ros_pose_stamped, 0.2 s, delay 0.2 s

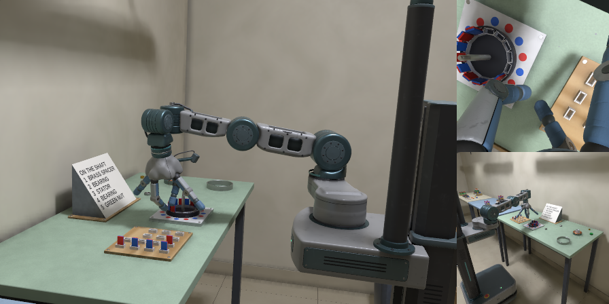R 563 -40 75, -6 -21 -98, 30 93 -22, 14, tips 0 -16 157, 124 0 138, 0 17 157, -124 0 138. Base. Camera 106 1176 456, 22 -96 -16, -97 -23 5
pose: {position: {x: 0.5630, y: -0.0402, z: 0.0745}, orientation: {x: -0.156, y: -0.982, z: 0.109, w: 0.014}}
gripper: {position: 0.0140}
thumb: {thumb_x: 0.0000, thumb_y: -0.0164, thumb_z: 0.1573}
index: {index_x: 0.1239, index_y: 0.0000, index_z: 0.1383}
middle: {middle_x: 0.0000, middle_y: 0.0166, middle_z: 0.1575}
ring: {ring_x: -0.1237, ring_y: 0.0000, ring_z: 0.1385}
base: {forward: 0.0000, left: 0.0000, turn_left: 0.000}

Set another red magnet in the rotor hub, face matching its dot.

pose: {position: {x: 0.5499, y: 0.0559, z: 0.0745}, orientation: {x: -0.072, y: -0.996, z: 0.057, w: 0.003}}
gripper: {position: 0.0139}
thumb: {thumb_x: 0.0000, thumb_y: -0.0164, thumb_z: 0.1570}
index: {index_x: 0.1237, index_y: 0.0000, index_z: 0.1382}
middle: {middle_x: 0.0000, middle_y: 0.0173, middle_z: 0.1572}
ring: {ring_x: -0.1239, ring_y: 0.0000, ring_z: 0.1387}
base: {forward: 0.0001, left: 0.0000, turn_left: 0.000}
